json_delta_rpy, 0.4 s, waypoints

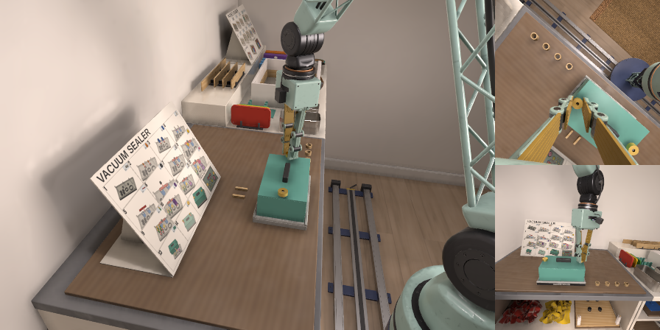R 438 -440 141, 0 0 -100, -56 83 0, 25. Base. Camera 383 480 674, 17 -82 -55, -98 -22 2

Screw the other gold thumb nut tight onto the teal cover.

{"arm": {"position": {"x": 0.1, "y": 0.2, "z": -1.1}, "rotation": {"roll": 0.3, "pitch": -0.1, "yaw": -39.0}, "grip": 0.12}, "base": {"forward": 0.0, "left": -0.1, "turn_left": 0.0}}
